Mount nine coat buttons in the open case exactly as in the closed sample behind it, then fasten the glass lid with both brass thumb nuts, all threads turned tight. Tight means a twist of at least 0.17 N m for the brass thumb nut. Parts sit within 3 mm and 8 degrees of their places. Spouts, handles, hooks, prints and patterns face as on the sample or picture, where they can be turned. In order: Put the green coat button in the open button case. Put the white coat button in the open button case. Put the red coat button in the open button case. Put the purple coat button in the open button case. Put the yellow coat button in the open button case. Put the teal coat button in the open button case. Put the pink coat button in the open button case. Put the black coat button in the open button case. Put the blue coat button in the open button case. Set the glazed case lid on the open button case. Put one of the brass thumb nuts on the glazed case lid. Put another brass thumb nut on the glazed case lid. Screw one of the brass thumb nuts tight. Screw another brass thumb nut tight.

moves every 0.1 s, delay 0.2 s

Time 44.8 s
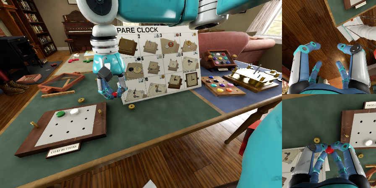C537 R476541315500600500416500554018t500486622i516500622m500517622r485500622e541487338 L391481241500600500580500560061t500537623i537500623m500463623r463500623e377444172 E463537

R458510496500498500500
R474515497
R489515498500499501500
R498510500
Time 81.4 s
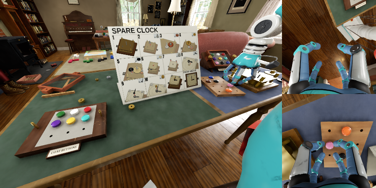C537 R617551357500600500427500568035t500476623i524500623m500525623r476500623e624442311 L391481241500600500580500560061t500537623i537500623m500463623r463500623e377444172 E463537

R500505500
R499510500
R499512500
R501509500t500503500i497500500m500497500r503500500
R501505499t500504500i496500500m500496500
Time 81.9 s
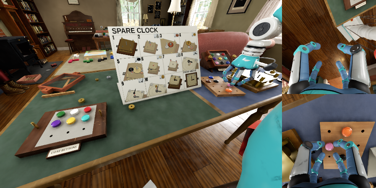C537 R617555357500600500427500568035t500476623i524500623m500525623r476500623e624445312 L391481241500600500580500560061t500537623i537500623m500463623r463500623e377444172 E463537

R500502499t500504500i496500500m500496500r504500500
Rt500504500i496500500m500496500r504500500
Rt500504500i496500500m500496500
Rt500504500i496500500m500496500r504500500
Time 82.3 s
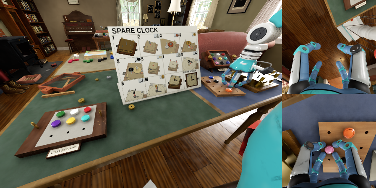C537 R617557357500600500427500568028t500480623i521500623m500521623r479500623e624446313 L391481241500600500580500560061t500537623i537500623m500463623r463500623e377444172 E463537

Rt500504500i496500500m500496500r504500500
R501498499t500504500i495500500m500496500
R501491499t500502499i496500499m500497499r503500499
R500481499500499500500t500508496i487500494m500487494r512500494
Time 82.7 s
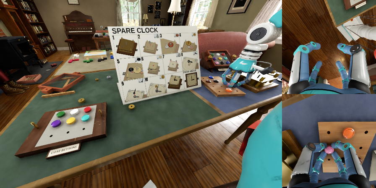C537 R617557357500600500427500568021t500484623i517500623m500519623r482500623e625446312 L391481241500600500580500560061t500537623i537500623m500463623r463500623e377444172 E463537

R493468497500498500500t500514492i479500488m500479488r521500488
R485461494500498500500t500516490i477500485m500477486r523500486
R471471488t500515491r522500487
R458485483500499501500i478500486e500491492
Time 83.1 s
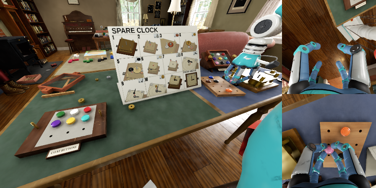C537 R615547356500600500425500567018t500485622i516500623m500517622r484500622e624437308 L391481241500600500580500560061t500537623i537500623m500463623r463500623e377444172 E463537

R452494480500498501500
R451497480500498500500
R451499479
R450499480500499500500
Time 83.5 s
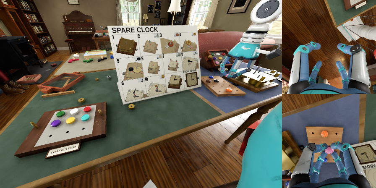C537 R597541349500600500424500565018t500486622i515500622m500517622r484500622e624435307 L391480241500600500580500560061t500537623i537500623m500463623r463500623e377444172 E463537

R450499481500498501500
R450499481
R451499480500499500500
R451499481500499500500
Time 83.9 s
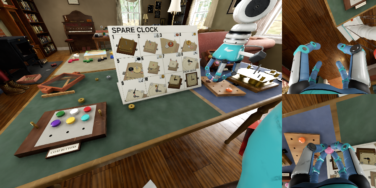C537 R575541340500600500422500563018t500486622i515500622m500517622r484500622e623442313 L391480241500600500580500560061t500537623i537500623m500463623r463500623e377444172 E463537

R450499481500498501500
R450499481
R451499481500499500500e471543531
R451499481500499500500e462539530
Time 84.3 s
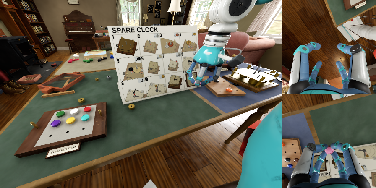C537 R553541331500600500421500561018t500486622i515500622m500517622r484500622e617459324 L391480241500600500580500560061t500537623i537500623m500463623r463500623e377444172 E463537

R450499481500498500500e457538528
R450499481
R451499481500499500500
R451498481500498501500
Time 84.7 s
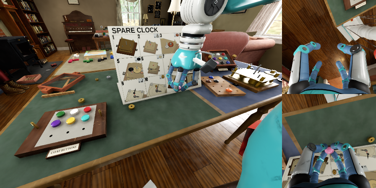C537 R531541323500600500420500560018t500486622i515500622m500517622r484500622e598476336 L391481241500600500580500560061t500537623i537500623m500463623r463500623e377444172 E463537

R450498481
R450499481501499500500
R451499480501498500500
R451499480
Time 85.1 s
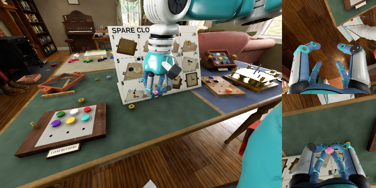C537 R509541315500600500419500558018t500486622i515500622m500517622r484500622e573488341 L391481241500600500580500560061t500537623i537500623m500463623r463500623e377444172 E463537

R451499481
R450499481500499501500
R450499481500498500500
R450499480500498500500
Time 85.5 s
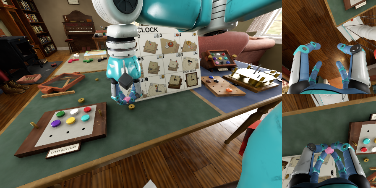C537 R487541307500600500417500557018t500486622i515500622m500517622r484500622e548492339 L391481241500600500580500560061t500537623i537500623m500463623r463500623e377444172 E463537

R450498480500498501500
R451498481
R451499481500498501500
R451500481
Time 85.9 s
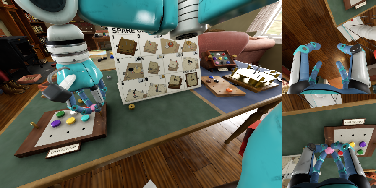C537 R465541298500600500416500554018t500486622i515500622m500517622r484500622e526492330 L391481241500600500580500560061t500537623i537500623m500463623r463500623e377444172 E463537

R454505482
R461511484500499501500
R476515490500498501500e480499480
R490515496501498500500e492502490
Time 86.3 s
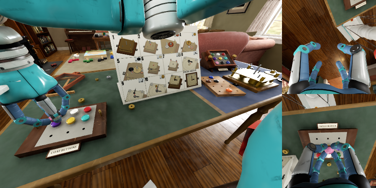C537 R444543290500600500415500553018t500486622i515500622m500517622r484500622e510491317 L391481241500600500580500560061t500537623i537500623m500463623r463500623e377444172 E463537

R498509500e498504496
Re501503499
R501499500500500501500
hold
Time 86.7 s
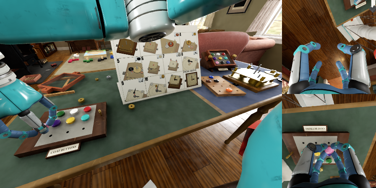C537 R439548288500600500414500551018t500486622i515500622m500517622r484500622e507491314 L391480241500600500580500560061t500537623i537500623m500463623r463500623e377444172 E463537

hold
R501506498
R502513497
R502513498
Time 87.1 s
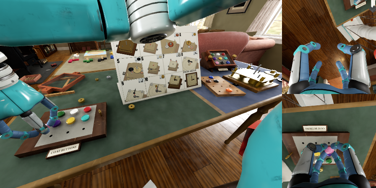C537 R439549289499600500414499551018t500486622i515500622m500517622r484500622e508493314 L391481241500600500580500560061t500537623i537500623m500463623r463500623e377444172 E463537

R501509499
R501506500t500514492i478501486m499477486r521501487
R501505500i478501486m499477486r521501487
R500503499i478501486m499477486r521501487
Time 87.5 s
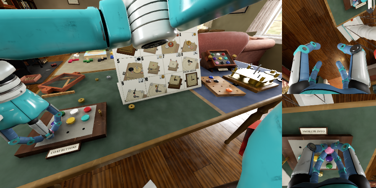C537 R440554288500600500414499551018t500486622i515500622m500517622r484500622e508495313 L391481241500600500580500560061t500537623i537500623m500463623r463500623e377444172 E463537

Ri478501486m499477486r521501487
Ri479501487m499477487r521501488
Ri479501487m499477487r521501488
Rt500510494i483501490m499482490r517501491
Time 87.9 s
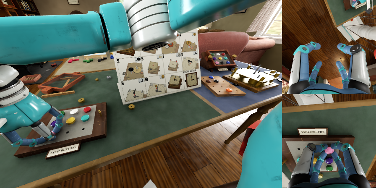C537 R440556288500600500414500551018t500486622i515500622m500517622r484500622e508496313 L391481241500600500580500560061t500537623i537500623m500463623r463500623e377444172 E463537

R501499500t500504498i494500497m500494497r506500497
Rt500499500i501500500m500501500r499500500
Rt500498500i502500500m500502500r498500500
Rt500497500i503500500m500503500r497500500
R500498499t500496500i504500500m500504500r496500500
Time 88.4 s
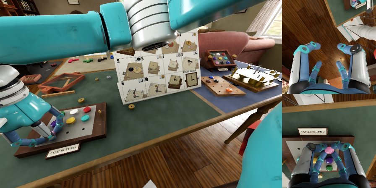C537 R440556288500600500414500551022t500484622i517500622m500519623r482500622e508495313 L391481241500600500580500560061t500537623i537500623m500463623r463500623e377444172 E463537

R500496499t500493500i507500500m500506500r494500500
R500488499500501500500t500494501i506500501m500504501r496500501
R503479501
R512469505500502500500
R523466509r499500500
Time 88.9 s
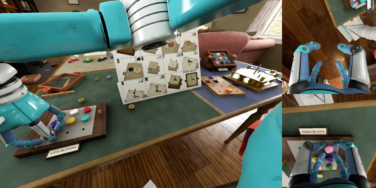C537 R440552288500600500414500551034t500477623i523500623m500524623r477500623e508494314 L391481241500600500580500560061t500537623i537500623m500463623r463500623e377444172 E463537

R537476514500501500500e528493530
R548490517500502499500e540500533
R553498519e545505530
R553499519499501500500e548505527
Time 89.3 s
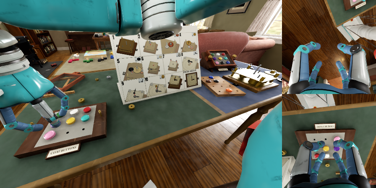C537 R452542293499600500415499553035t500476623i524500623m500525623r476500623e520491326 L391481241500600500580500560061t500537623i537500623m500463623r463500623e377444172 E463537

R553498519499502500500
R553499519
R553499519500501499500
R552499519500502499500
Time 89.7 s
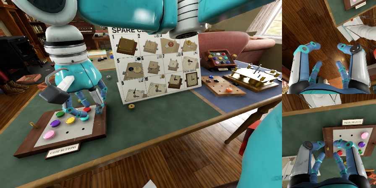C537 R475541302499600500417499556035t500476623i524500623m500525623r476500623e542492337 L391480241500600500580500560061t500537623i537500623m500463623r463500623e377444172 E463537

R552498519
R552499519500501500500
R552499519500501500500
R552499519500502499500
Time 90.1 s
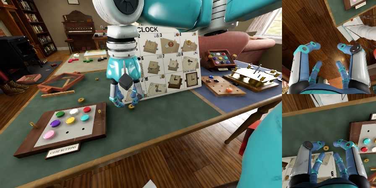C537 R498541310499600500418500557035t500476623i524500623m500525623r476500623e568489341 L391480241500600500580500560061t500537623i537500623m500463623r463500623e377444172 E463537

R552499519500502499500
R552499519
R552499519500501500500
R552498519500502500500
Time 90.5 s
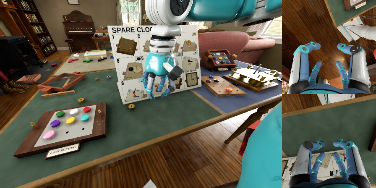C537 R521541319500600500419500559035t500476623i524500623m500525623r476500623e594480338 L391480241500600500580500560061t500537623i537500623m500463623r463500623e377444172 E463537

R552498519500502500500
R552499519500502499500
R552499519
R552499520500502500500
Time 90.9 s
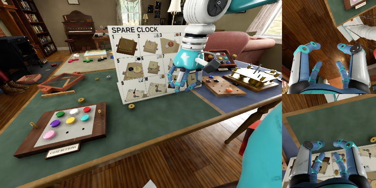C537 R544541328499600500421500561035t500476623i524500623m500525623r476500623e615463326 L391480241500600500580500560061t500537623i537500623m500463623r463500623e377444172 E463537

R552499519
R552499519500502500500
R552499520
R552499521500502500500
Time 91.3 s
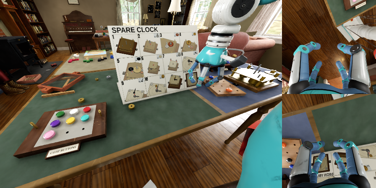C537 R566541337500600500422500563035t500476623i524500623m500525623r476500623e623444314 L391480241500600500580500560061t500537623i537500623m500463623r463500623e377444172 E463537

R550499523
R548499527500501499500
R542500535500501499500
R535502541500501500500
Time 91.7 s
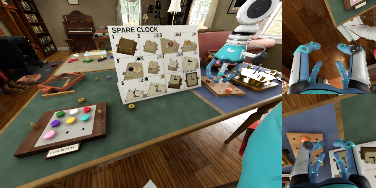C537 R589541346500600500424499565035t500476623i524500623m500525623r476500623e623436308 L391480241500600500580500560061t500537623i537500623m500463623r463500623e377444172 E463537

R528509541500501500500
R522517535500501499500
R513520521500502499500
R505518508
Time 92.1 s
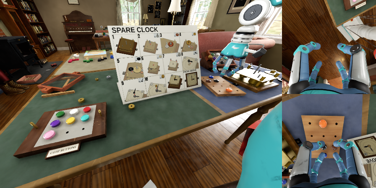C537 R603544363500600500425500567035t500476623i524500623m500525623r476500623e623445313 L391480241500600500580500560061t500537623i537500623m500463623r463500623e377444172 E463537

R502511501
hold
hold
hold
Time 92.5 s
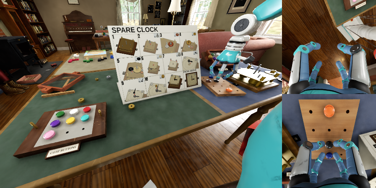C537 R605551367500600500426500568035t500476623i524500623m500525623r476500623e623450315 L391480241500600500580500560061t500537623i537500623m500463623r463500623e377444172 E463537

R499504499
R499510499
R500512499
R500509499t500504500i496500500m500495500r504500500
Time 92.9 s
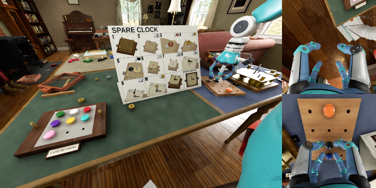C537 R605553367500600500426500568035t500476623i524500623m500525623r476500623e623451316 L391480241500600500580500560061t500537623i537500623m500463623r463500623e377444172 E463537

R500505499t500505500i495500500m500494500r505500500
Rt500505500i495500500m500494500
Rt500505500i494500500m500494500r505500500
Rt500505500i494500500m500494500r505500500
